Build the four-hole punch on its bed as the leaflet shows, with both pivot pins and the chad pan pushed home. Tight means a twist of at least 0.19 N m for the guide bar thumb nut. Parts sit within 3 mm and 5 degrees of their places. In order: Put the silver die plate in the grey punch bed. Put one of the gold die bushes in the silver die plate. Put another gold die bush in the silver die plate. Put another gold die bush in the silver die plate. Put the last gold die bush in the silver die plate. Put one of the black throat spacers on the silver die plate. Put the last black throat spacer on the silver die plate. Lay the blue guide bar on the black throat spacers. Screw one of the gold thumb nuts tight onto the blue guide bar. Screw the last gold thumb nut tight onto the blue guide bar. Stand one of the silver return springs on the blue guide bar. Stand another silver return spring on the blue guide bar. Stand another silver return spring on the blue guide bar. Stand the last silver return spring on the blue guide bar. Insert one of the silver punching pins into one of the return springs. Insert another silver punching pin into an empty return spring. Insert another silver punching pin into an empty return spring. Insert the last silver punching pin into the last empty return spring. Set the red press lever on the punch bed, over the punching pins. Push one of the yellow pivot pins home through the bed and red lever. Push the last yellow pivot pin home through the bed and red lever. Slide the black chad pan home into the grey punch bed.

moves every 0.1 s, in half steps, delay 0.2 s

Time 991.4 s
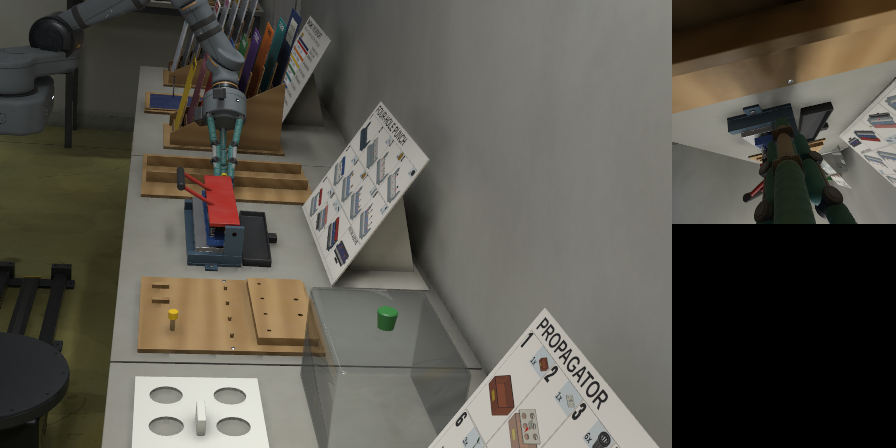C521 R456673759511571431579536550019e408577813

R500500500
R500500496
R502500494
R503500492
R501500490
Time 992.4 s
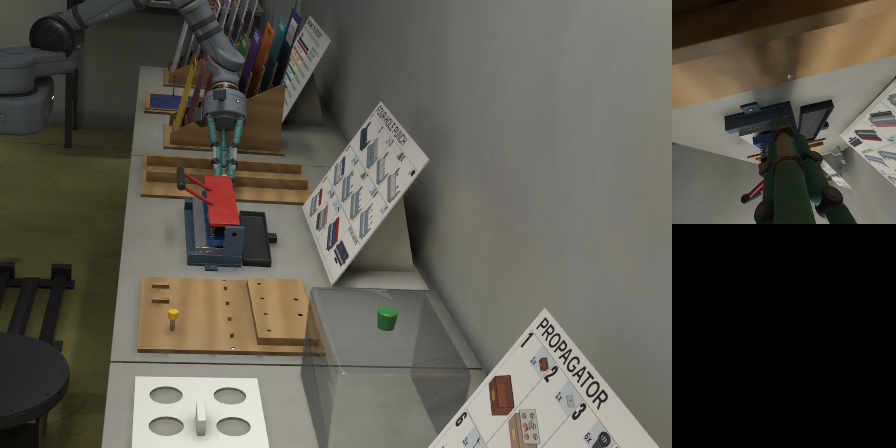C521 R457673756511571431579535549019e408577811

R501500490
R501500490
R503500490
R501500490
R501500492
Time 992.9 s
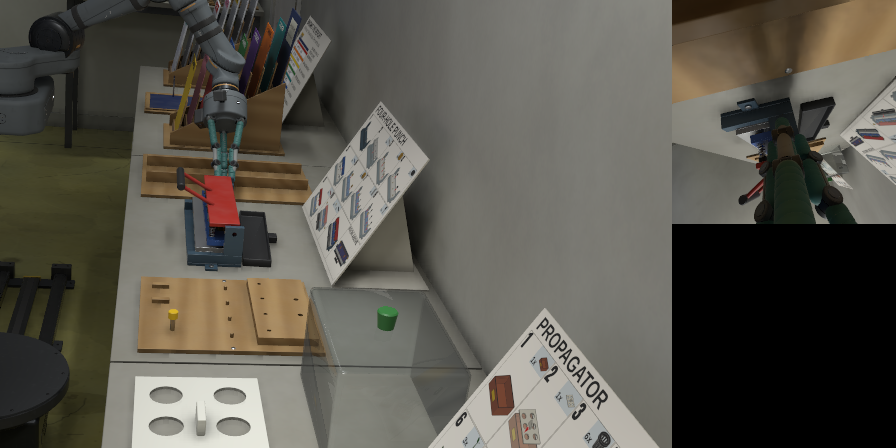C521 R457673754512571431579535550019e408577809

R501500490
R503500490
hold
R500500500
hold
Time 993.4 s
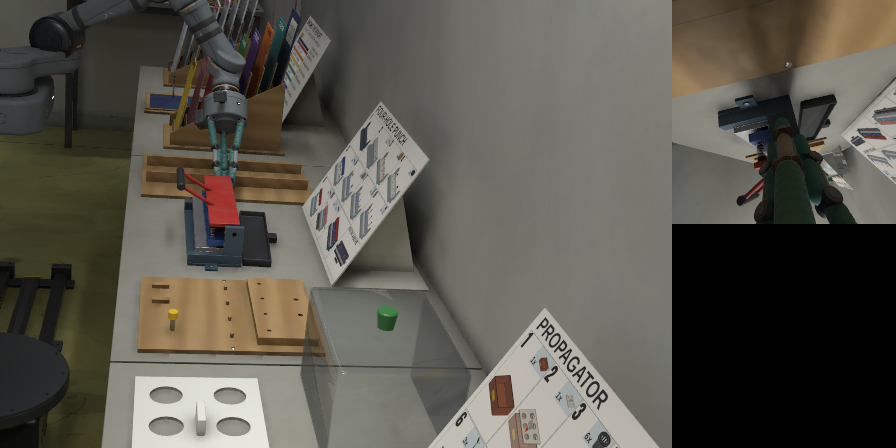C521 R457673752511571431579536550019e408577808

hold
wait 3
R500500500498500500510
R500500500498500502506
hold
R502500500
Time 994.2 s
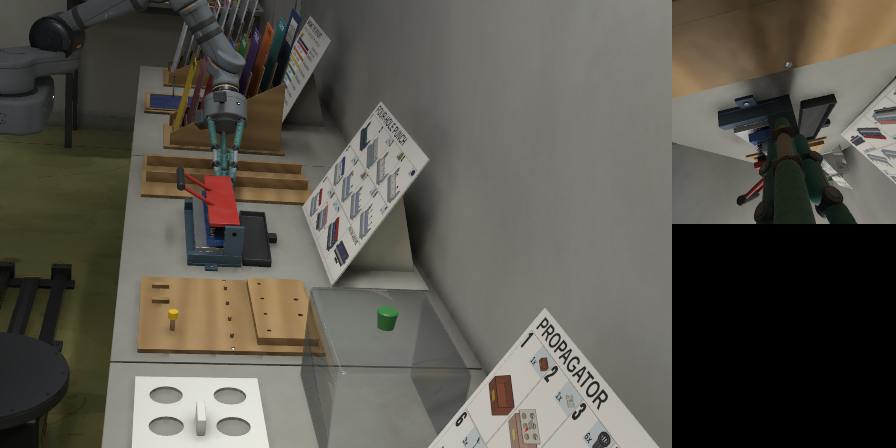C521 R457673752512571430579536549021e408577808

hold
hold
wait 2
R496490520
R493474536
R496448530
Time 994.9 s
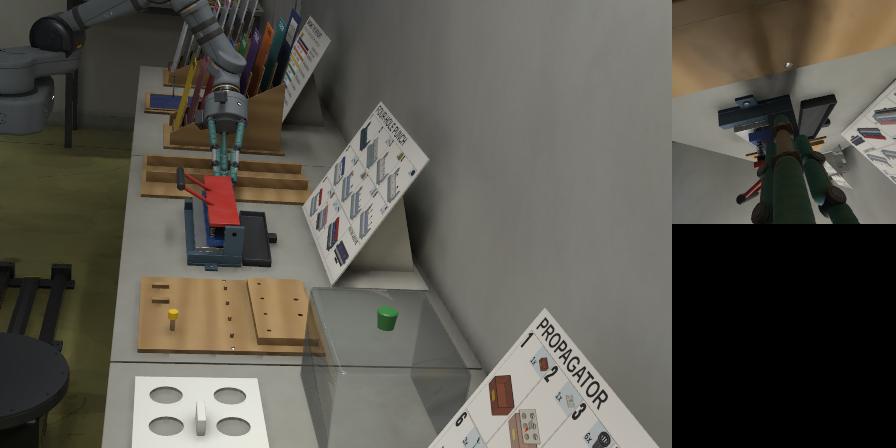C521 R457673754511571430579536549025e408577809

R497428510
R498434498502500500500
R500452498
R500474500
hold
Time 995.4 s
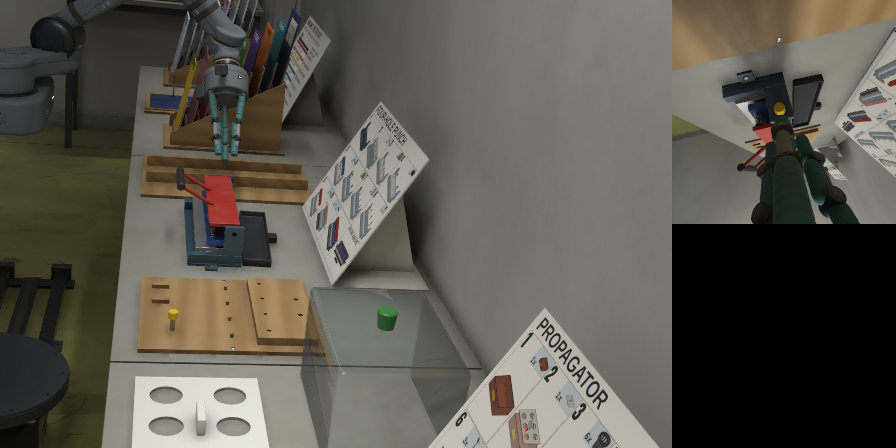C521 R457658757512571431579536550025e402568812

hold
hold
hold
B500496500
B500489500
B500481500
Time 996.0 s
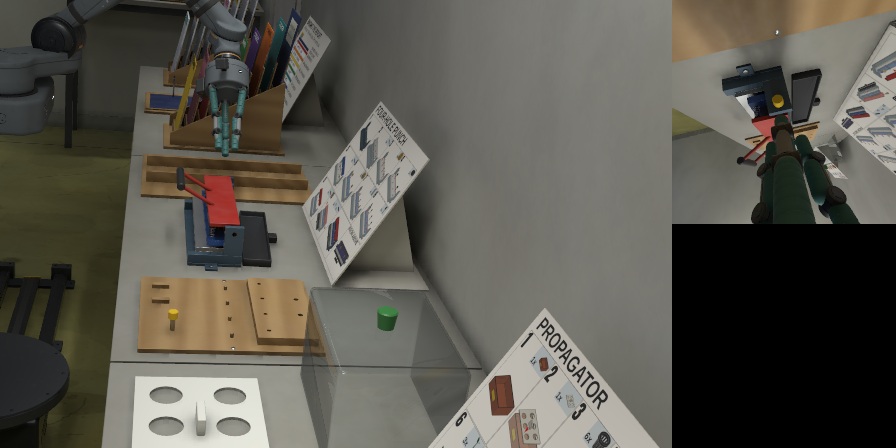C521 R457656757512571431579536550025e401567811

B500474500
B500467500
B500461500
B500454500
B500449500
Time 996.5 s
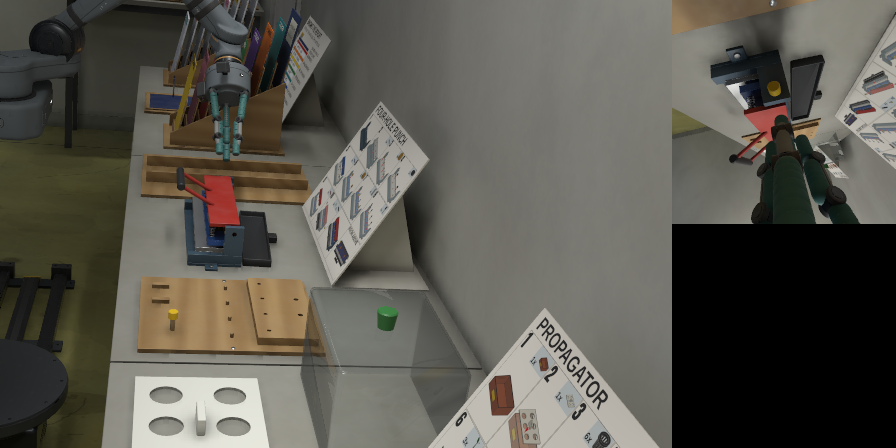C521 R459656744512571430579536550025e404567796

B500444500
B500439500
B500435500
B500433500
B500432501
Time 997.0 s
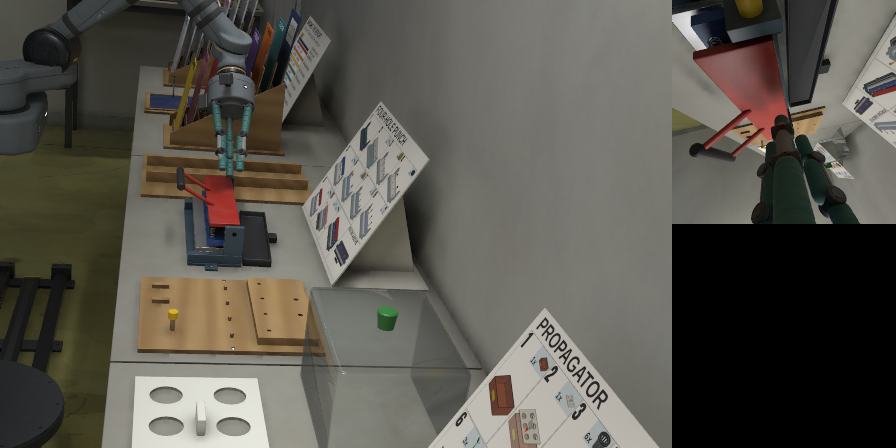C521 R463656718512571430579536550025e408567772

B500430501
B500429500
B499429500
B499430500
B500433500
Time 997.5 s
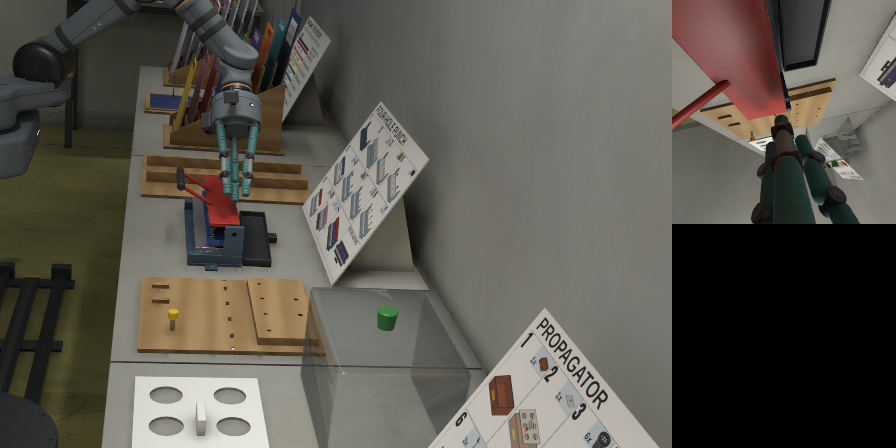C521 R471656676512571431579536550025e415567727

B500436500
B500439500
B500443500
B500448500
B500453500
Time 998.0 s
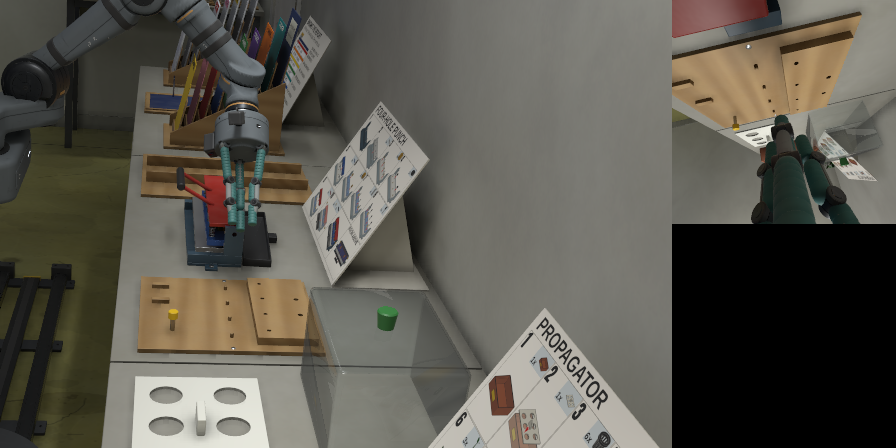C521 R476656644512571431579536550025e420567698

B500459500
B500466500
B500474500
B500481500
B500488500
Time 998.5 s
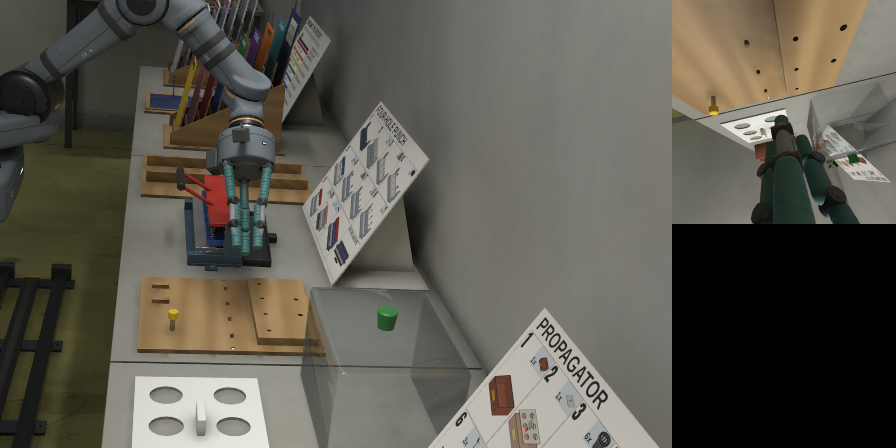C521 R480656620512571431579536550025e425567674

hold
hold
hold
hold
hold
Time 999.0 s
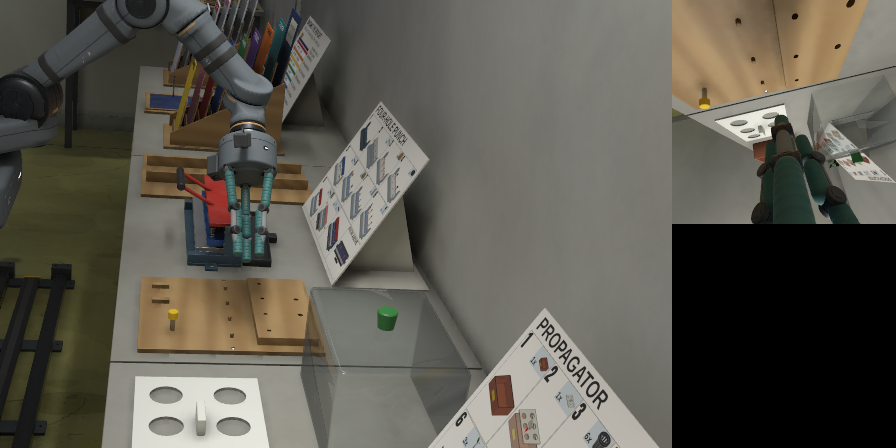C521 R481656615512571431579536550025e426567669

R498502498500506494506
R494504500503514486500
R490504497504520480500
R488504495504526476500
R488506495504526474500
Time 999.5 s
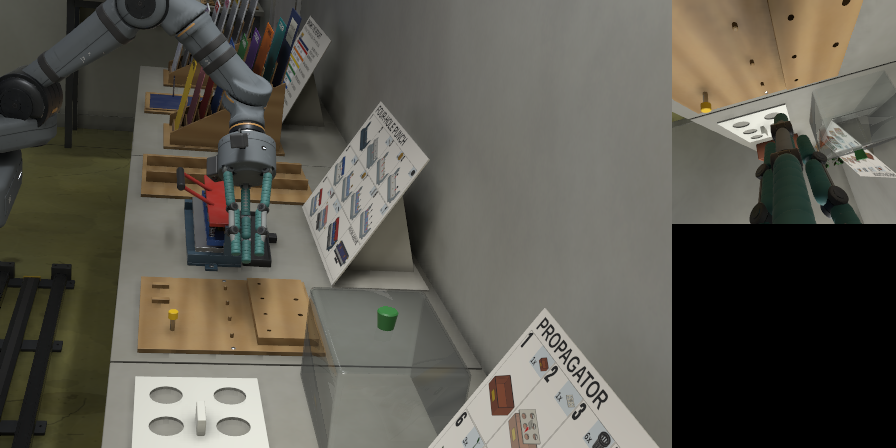C521 R480657615512571431584530545031e425567669

R488506495504526474500
R488506495504526474500
R488506495504528474500
R488508497504526474500
R488506497504526474500
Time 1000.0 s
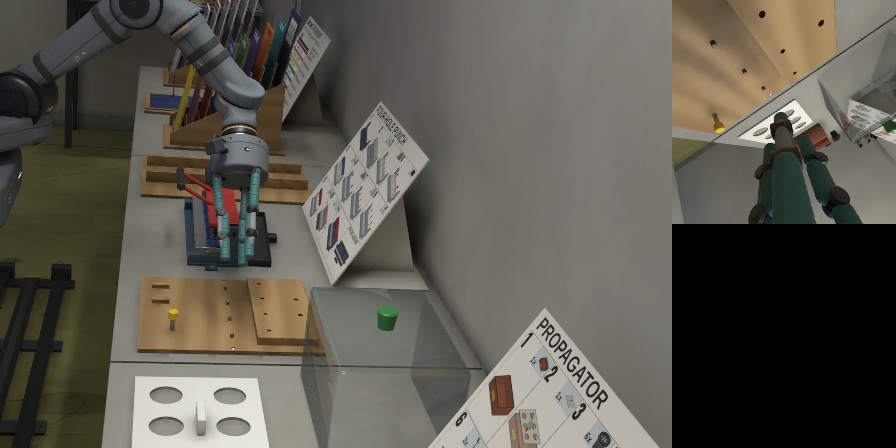C521 R477658613512571430597506522031e423568669

R488506497504526474500
R488506495504528474500
R488506495504526474500
R488506495504526474500
R488506495504526474500
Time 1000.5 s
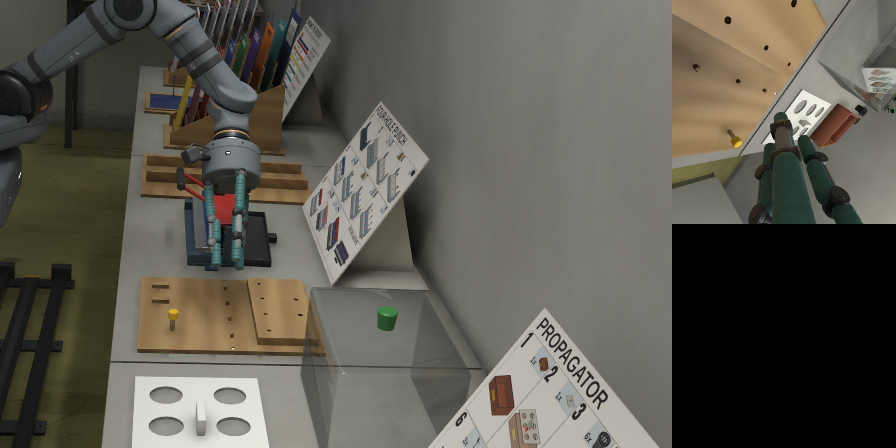C521 R474660612511571430598481496031e420569669

R490506495504526474500
R488506495504526474500
R488506497504526476500
R488506497504526476500
R488506497504526474500e488510501
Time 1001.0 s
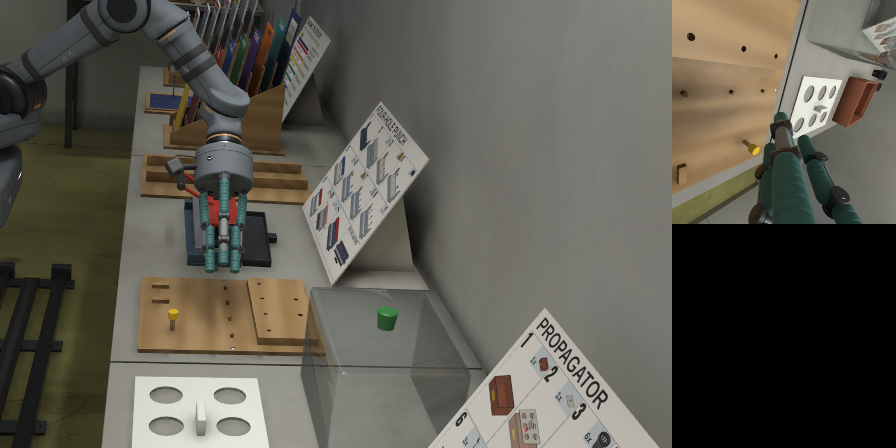C521 R471662611512571430586458472031e418570669

R488506495504526474500e484512501
R488506495506526474500
R488506495506526474500
R488506495504526474500
R488506497502526474500
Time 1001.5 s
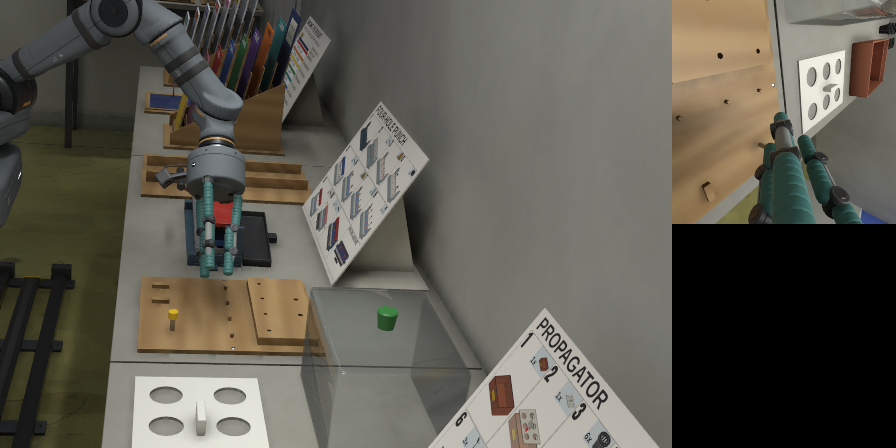C521 R468664610511571431564442450031e414572668

R488506497504526474500
R488506495504526474500
R490506495504526474500
R490506497504526474500
R488506495504526474500
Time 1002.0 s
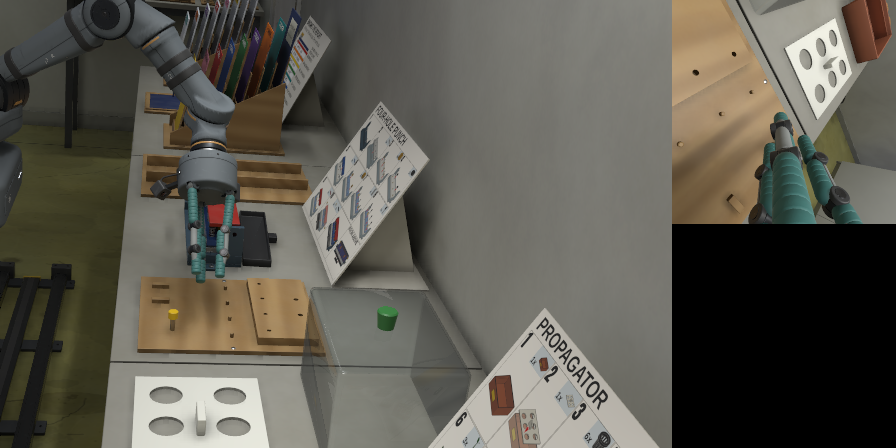C521 R465665609511571430536432436031e412573668

R488506495504526474500
R488506495504526474500
R488508497504526474500
R488506495504526474500
R488506495504526474500
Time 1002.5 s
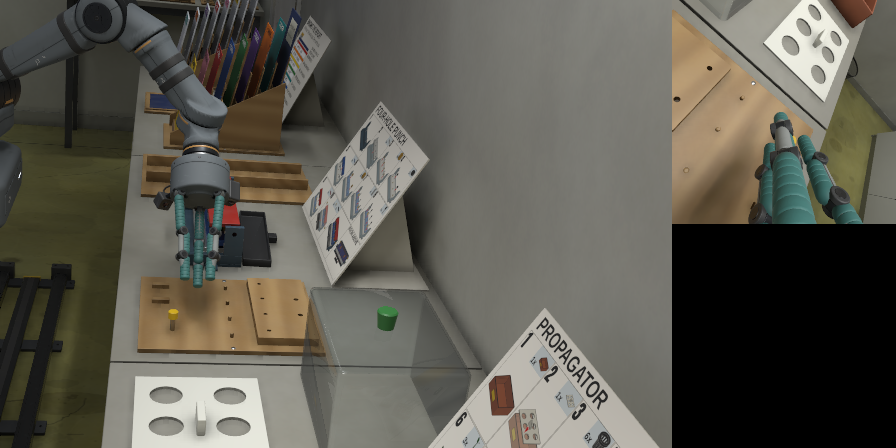C521 R462667607511571430502430429031e409575667

R488506495504526474500
R488506497504526474500
R488506497504524474500
R488506495504524476500
R488506495504526474500
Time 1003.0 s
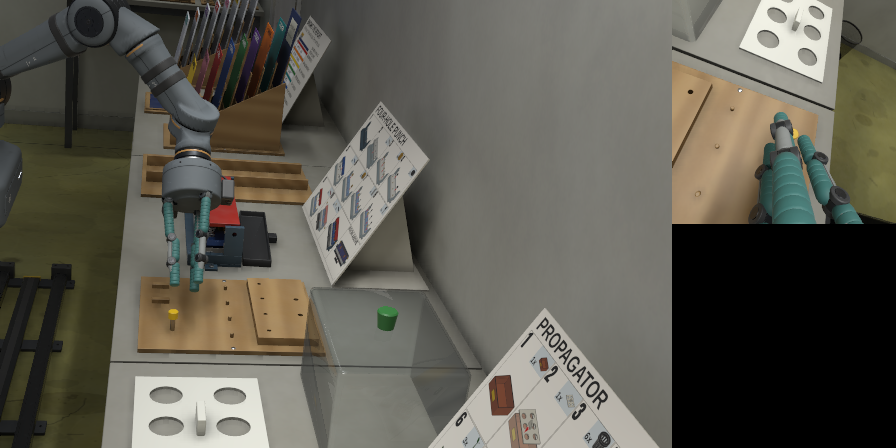C521 R458669606512571430464438431031e405577666

R490506495504526474500
R488506495504526474500
R488506495504526474500
R488508495504524476500e500498496
R493510491504520480500e506496494
